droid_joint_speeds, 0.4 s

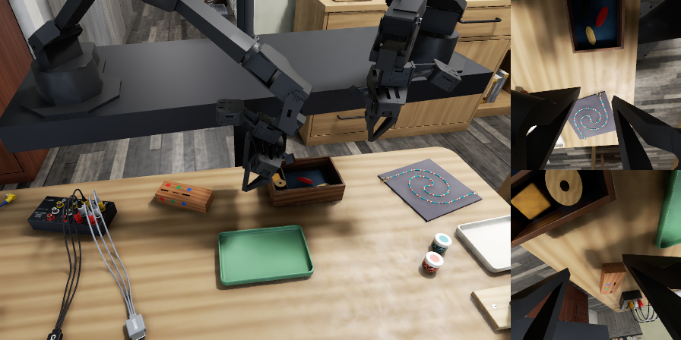R joints 54 52 69 -10 84 160, 353 -130 63, -11 -43 -90, 97 -24 0, 66. L joints 49 31 86 -2 64 114, 375 122 146, 1 3 -100, -90 43 0, 40. Camera 840 -241 507, -73 20 -65, 25 97 1

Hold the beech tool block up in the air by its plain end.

[-0.30, -0.26, 0.44, 0.04, -0.19, 0.17, 0.00, 0.12, 0.34, -0.40, 0.21, -0.05, 0.01, 0.39]
